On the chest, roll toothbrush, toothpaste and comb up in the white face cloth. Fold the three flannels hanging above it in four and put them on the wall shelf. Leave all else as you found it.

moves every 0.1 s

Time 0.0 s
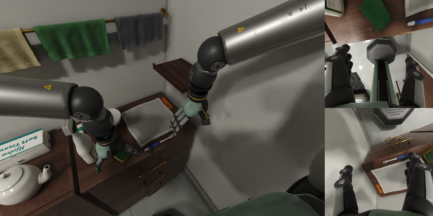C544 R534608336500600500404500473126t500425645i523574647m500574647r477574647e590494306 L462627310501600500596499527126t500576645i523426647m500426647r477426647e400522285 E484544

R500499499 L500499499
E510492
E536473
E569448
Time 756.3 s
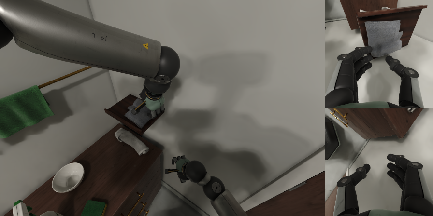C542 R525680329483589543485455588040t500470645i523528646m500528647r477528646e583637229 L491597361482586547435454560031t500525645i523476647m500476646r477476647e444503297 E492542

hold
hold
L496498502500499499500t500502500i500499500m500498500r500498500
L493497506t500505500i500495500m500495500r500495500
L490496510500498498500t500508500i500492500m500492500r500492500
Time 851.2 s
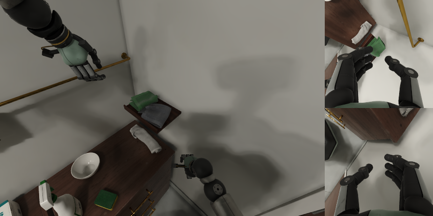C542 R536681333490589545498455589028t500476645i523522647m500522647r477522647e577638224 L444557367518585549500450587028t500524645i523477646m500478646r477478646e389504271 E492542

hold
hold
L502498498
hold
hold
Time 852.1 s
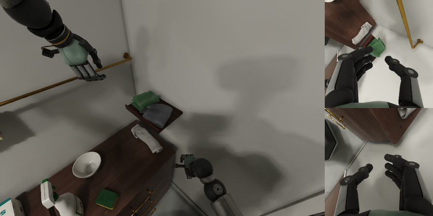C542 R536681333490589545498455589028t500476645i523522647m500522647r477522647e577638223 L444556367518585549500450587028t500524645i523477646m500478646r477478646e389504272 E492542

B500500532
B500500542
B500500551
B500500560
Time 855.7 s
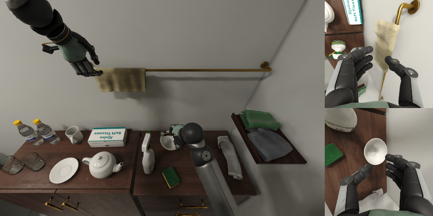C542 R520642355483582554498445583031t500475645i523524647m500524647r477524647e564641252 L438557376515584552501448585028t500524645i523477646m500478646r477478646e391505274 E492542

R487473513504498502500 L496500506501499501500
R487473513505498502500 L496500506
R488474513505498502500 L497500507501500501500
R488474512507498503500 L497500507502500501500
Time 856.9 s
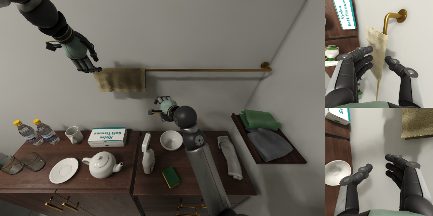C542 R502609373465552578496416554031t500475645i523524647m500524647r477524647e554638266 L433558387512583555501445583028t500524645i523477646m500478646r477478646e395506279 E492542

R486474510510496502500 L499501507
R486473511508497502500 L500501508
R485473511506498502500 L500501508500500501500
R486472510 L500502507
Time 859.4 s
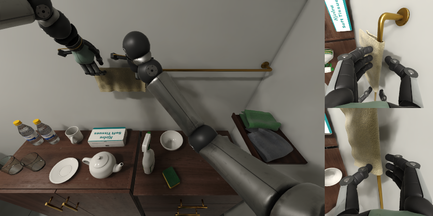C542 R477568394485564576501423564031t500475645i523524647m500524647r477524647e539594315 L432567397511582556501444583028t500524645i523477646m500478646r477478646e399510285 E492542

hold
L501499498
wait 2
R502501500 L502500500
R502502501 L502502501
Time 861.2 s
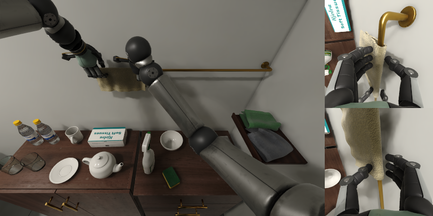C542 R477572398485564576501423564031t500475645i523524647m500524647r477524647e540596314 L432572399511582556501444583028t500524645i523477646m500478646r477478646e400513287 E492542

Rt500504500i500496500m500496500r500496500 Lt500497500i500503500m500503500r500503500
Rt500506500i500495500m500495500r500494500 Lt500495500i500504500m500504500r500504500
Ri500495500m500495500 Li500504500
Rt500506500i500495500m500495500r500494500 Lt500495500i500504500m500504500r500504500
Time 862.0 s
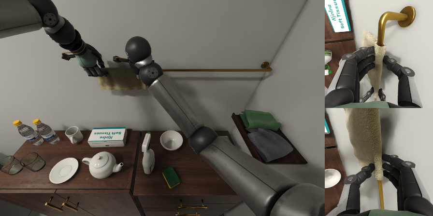C542 R477572398485564576501423564016t500482647i523516648m500516648r477514648e540596315 L432572399511582556501444583016t500518646i523485647m500485647r477485647e400513287 E492542

Ri500493499m500493499r500493499 Lt500499499i500505500m500505500r500505500
Ri500492499m500492499r500491499 Li500505500m500505500r500506500
Ri500492499m500492499r500491499 Li500506500m500506500r500506500
Ri500495499m500497499r500496499 Li500507499m500507499r500507499
Rt500509497i500495497m500495497r500494497 Lt500498500i500507499m500507499r500508499
Rt500513496i500493497m500492497r500492496 Li500508499m500508499r500506499
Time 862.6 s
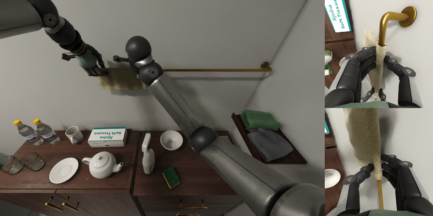C542 R477571398485563576501423564016t500480646i523513648m500513648r477512649e540596315 L432572399511583555501444583015t500521646i523488648m500488648r477488648e400513287 E492542

Rt500515495i500491497m500491497r500490496 Lt500496499i500504498m500504498r500505498
Ri500491497m500491497 Lt500491497i500506497m500506497r500507497
Lt500487495i500508496m500508496r500509496
Lt500486495m500509497
hold
Lt500487496
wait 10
L501497499
R501500497 L501496499
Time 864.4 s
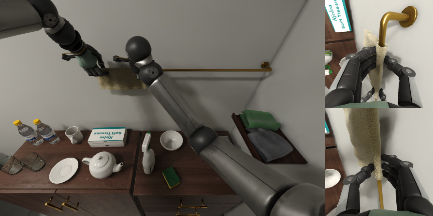C542 R477572398485563576501423564014t500481646i523513648m500513648r477511648e540596315 L432572399511583555501444583013t500520645i523489647m500489648r477488648e400513287 E492542

R501499496 L501495498
R501498496
R501497495 L502494497
R501497494 L502492496
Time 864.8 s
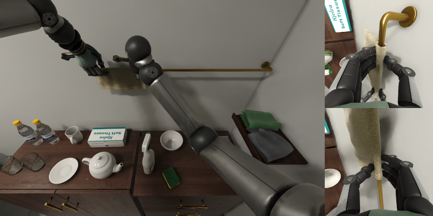C542 R477571397485564576501424564014t500481646i523513648m500513648r477512648e540596314 L432572398511583555501444583013t500519645i523489648m500488648r477488648e400512286 E492542

R502496492 L502491495r500510496
R502495491 L502490494
R501493490 L502489493
R501492489 L502489492
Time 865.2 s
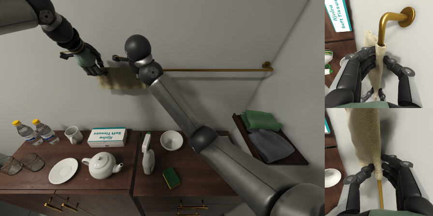C542 R477570395485564576501424564013t500482646i523513648m500513648r477513649e540595313 L433571397511583555501444583014t500518645i523487648m500487649r477487648e399511284 E492542

R501493489 L502489493
R502495492 L501492495i500511496
R502500498i500497499m500494498 L501500499
R501500501t500507497r500495498 L501502501i500504499m500507497
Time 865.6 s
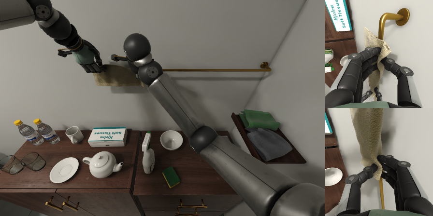C542 R477569394485563576501423564003t500488644i523505645m500510647r477504646e540595316 L432567397511582556501444583003t500512644i523496645m500491647r477497645e399511286 E492542

R501498500 L501500499r500502500
R502497497 L501497496
R501497495 L501497496
R501497496 L502497497
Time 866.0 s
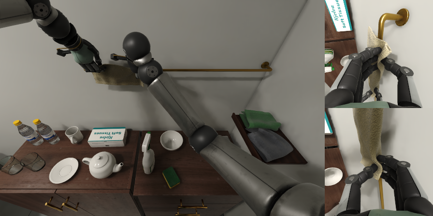C542 R477568393485564576501423564003t500488644i523505645m500510647r477502645e540595315 L432567396511582556501444583003t500513644i523497645m500491647r477497645e399510285 E492542

R502497497 L502498497r500502499
L502498497
R502499498 L501498498
Lt500494498
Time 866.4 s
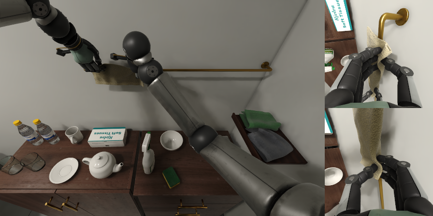C542 R477568393485564576501423564003t500488644i523505645m500510647r477502645e540595315 L432566396511582556501444583003t500513644i523497645m500491647r477498645e398510284 E492542

hold
hold
Lm500508497
hold
Lt500493497
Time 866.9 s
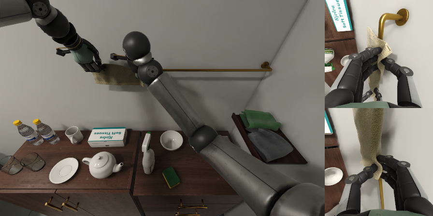C542 R477568393485564576501423564003t500488644i523505645m500510647r477502645e540595315 L432566396511582556501444583003t500512644i523497645m500491647r477498645e398510284 E492542

hold
hold
hold
R501498495501499500500 L502499493501499500500
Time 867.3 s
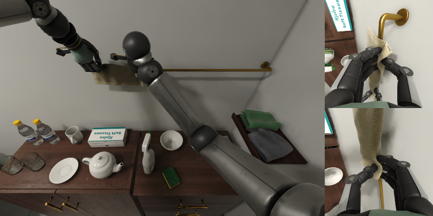C542 R477568393485564576501423564003t500488644i523505645m500510647r477502645e540595315 L432566396511582556501444583003t500512644i523497645m500491647r477498645e398510284 E492542

R501498491503499500500 L502498487502499499500
R502498486505498500500 L502498479503499499500
R502497483506497500500 L502498474504498499500
R502497480506496501500 L502498471504497498500
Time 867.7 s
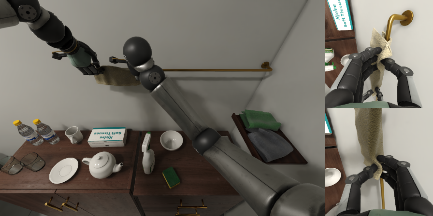C542 R477567388483559579499419559003t500489644i523505645m500510647r477502645e543598314 L433566388511580559499440580003t500512644i523497645m500491647r477498645e391510278 E492542

R502498479507496501500 L502498472504497498500
R502498479507496500500 L503498473504498499500
R502498480507496500500t500507497 L503499473504498499500e484503481
R502498479507496501500 L502499472505498498500e484503480
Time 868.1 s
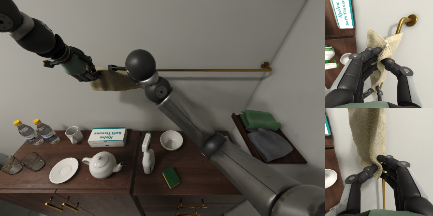C542 R477566380478551583496414551003t500489644i523505645m500510647r477502645e551602313 L433565378510576564494436577003t500512644i523497645m500491647r477498645e382512269 E492542

R502498479507496501500 L502499472505498498500
R501498480507496500500 L502498472504497498500i500502500
R501498483506497500500 L502498474503497499500
R502498487505498500500 L502498480503498499500
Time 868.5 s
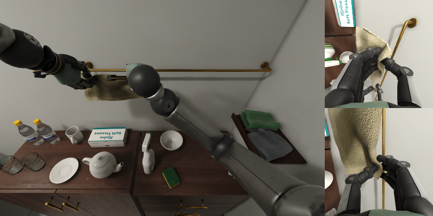C542 R477566371472541587494409541003t500489644i523505645m500510647r477502645e559604314 L433565365509571570489431571003t500512644i523498645m500492647r477498645e376515261 E492542

R502498491503498500500 L502499486502499499500
R502499495 L502500492
hold
R501499499
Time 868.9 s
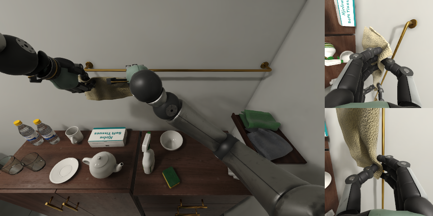C542 R477566369471538588493408538003t500489644i523505645m500510647r477502645e561604314 L433565361509569572488429570003t500512644i523498645m500492647r477498645e374516258 E492542

R501499499501500500500
L502498499
hold
hold
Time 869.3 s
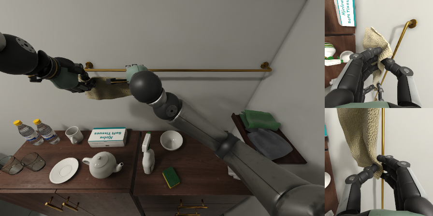C542 R477566369471538588493407537003t500489644i523505645m500510647r477502645e562603314 L433565361509569572488429570003t500512644i523498645m500492647r477498645e374516258 E492542

L501499499501500500500
hold
hold
hold
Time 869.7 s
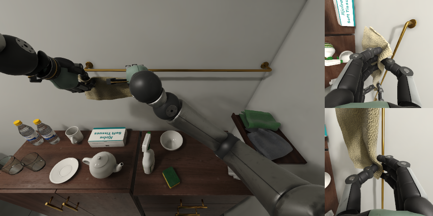C542 R477566369471538588493408537003t500489644i523505645m500510647r477502645e562603314 L433565362509569572488429569003t500512644i523498645m500492647r477498645e374516258 E492542

hold
hold
hold
hold
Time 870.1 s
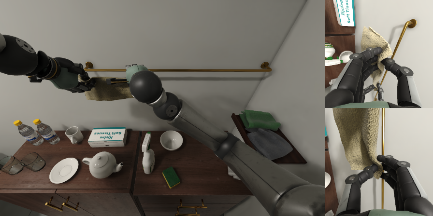C542 R477566369471538588493408537003t500489644i523505645m500510647r477502645e562603314 L433565362509569572488429569003t500512644i523498645m500492647r477498645e374516258 E492542

hold
hold
hold
hold
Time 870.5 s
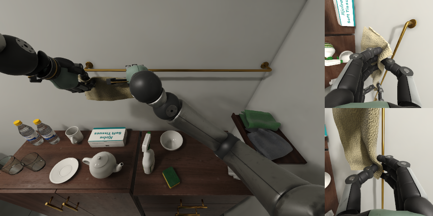C542 R477566369471538588493408537003t500489644i523505645m500510647r477502645e562603314 L433565362509569572488429569003t500512644i523498645m500492647r477498645e374516258 E492542

hold
hold
hold
hold
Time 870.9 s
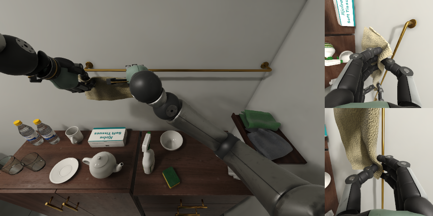C542 R477566369471538588493408537003t500489644i523505645m500510647r477502645e562603314 L433565362509569572488429569003t500512644i523498645m500492647r477498645e374516258 E492542

hold
hold
hold
hold
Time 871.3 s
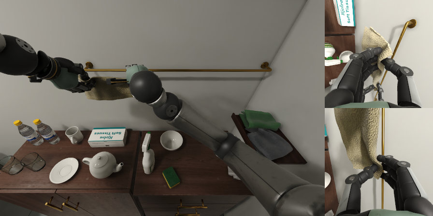C542 R477566369471538588493408537003t500489644i523505645m500510647r477502645e562603314 L433565362509569572488429569003t500512644i523498645m500492647r477498645e374516258 E492542

hold
hold
hold
hold
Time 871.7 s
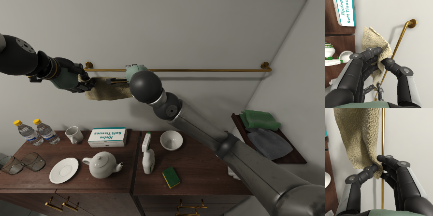C542 R477566369471538588493408537003t500489644i523505645m500510647r477502645e562603314 L433565362509569572488429569003t500512644i523498645m500492647r477498645e374516258 E492542

hold
hold
hold
hold
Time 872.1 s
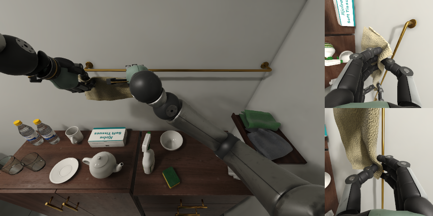C542 R477566369471538588493408537003t500489644i523505645m500510647r477502645e562603314 L433565362509569572488429569003t500512644i523498645m500492647r477498645e374516258 E492542

hold
hold
hold
hold
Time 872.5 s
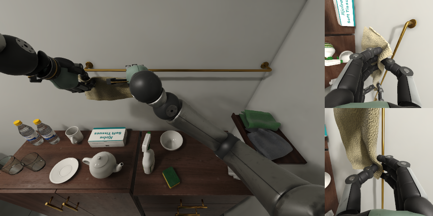C542 R477566369471538588493408537003t500489644i523505645m500510647r477502645e562603314 L433565362509569572488429569003t500512644i523498645m500492647r477498645e374516258 E492542

hold
hold
B500500498
B500500488
B500500473
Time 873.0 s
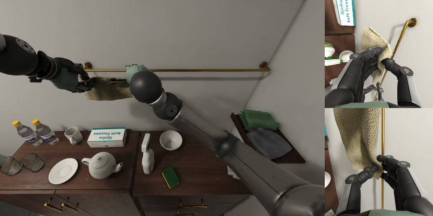C542 R477566369471538588493408537003t500489644i523505645m500510647r477502645e562603314 L433565362509569572488429569003t500512644i523498645m500492647r477498645e374516258 E492542

B500500457
B500500445
B500500437
B500500433
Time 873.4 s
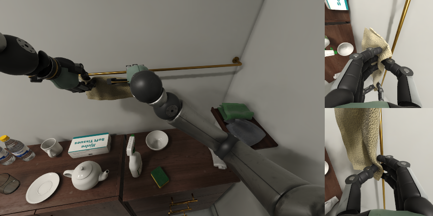C542 R477566369471538588493408538003t500489644i523505645m500510647r477502645e562603314 L433565362509569572488429569003t500512644i523498645m500492647r477498645e374516258 E492542

B500500433
B500500438
B500500446
B500500459
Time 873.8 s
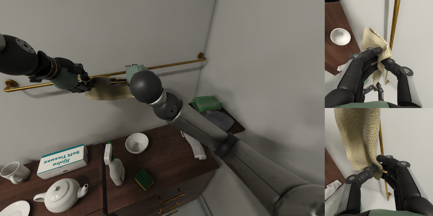C542 R477566369471538588493408537003t500489644i523505645m500510647r477502645e561603314 L433565361509569572488429569003t500512644i523498645m500492647r477498645e373516258 E492542

B500500474
B500500489
hold
hold
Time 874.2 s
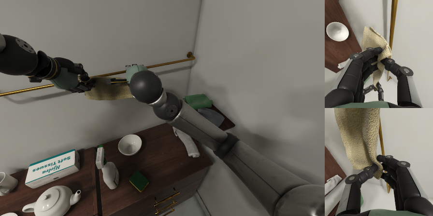C542 R477566369471538588493408537003t500489644i523505645m500510647r477502645e561603314 L433565362509569572488429569003t500512644i523498645m500492647r477498645e373516258 E492542

hold
hold
hold
hold
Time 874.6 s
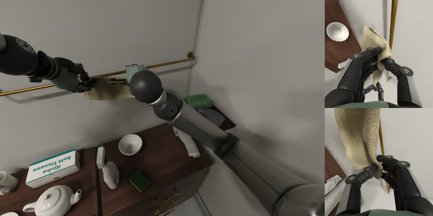C542 R477566369471538588493408537003t500489644i523505645m500510647r477502645e562603314 L433565362509569572488429569003t500512644i523498645m500492647r477498645e374516258 E492542

hold
hold
hold
hold
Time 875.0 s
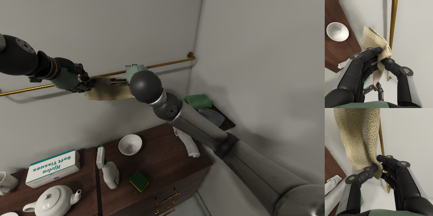C542 R477566369471538588493408537003t500489644i523505645m500510647r477502645e562603314 L433565362509569572488429569003t500512644i523498645m500492647r477498645e374516258 E492542

R506504500499500500500 L506504500500500501500
R510511502498501500500 L511510502
R515517504497501500500 L515517505499500502500
R518521505497501499500 L518521506498500502500
